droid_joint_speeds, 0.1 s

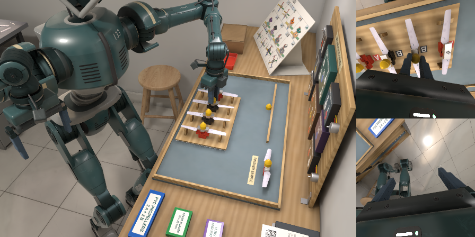R joints 133 78 -99 131 -61 108 -125, 280 -302 1059, 0 0 -100, 4 -100 0, 110. L joints 77 83 -88 131 82 -83 -131, 316 328 851, -1 0 -100, -3 100 0, 20. Torso joints 336. Base. Camera 910 -468 1589, -54 54 -65, 73 69 -3

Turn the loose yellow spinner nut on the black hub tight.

[0.00, 0.01, 0.00, 0.01, 0.00, 0.00, 0.00, 0.00, 0.00, 0.01, 0.00, 0.01, 0.00, 0.00, 0.00, 0.68, 0.000, 0.000, 0.000, 0.00]
